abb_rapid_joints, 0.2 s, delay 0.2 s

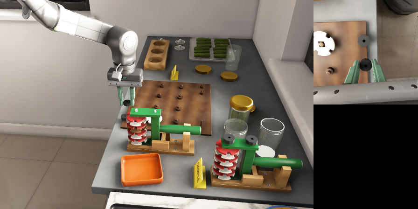R joints 11 52 66 0 62 -42, 641 -178 49, -1 0 -100, -52 85 0, 26. Torso joints 426. Base. Camera 28 -770 596, 67 50 -55, 60 -80 -1
MoveAbsJ [10.8,52.5,65.9,-0.1,62.0,-42.1], vmax, fine, tool0;
g_MoveTo 26.3;
Set_torso [426.4];
Set_base [0.0,0.0,0.0];

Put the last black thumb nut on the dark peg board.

MoveAbsJ [10.8,52.7,65.8,0.0,62.0,-40.8], vmax, fine, tool0;
g_MoveTo 18.4;
Set_base [-0.1,0.1,0.0];
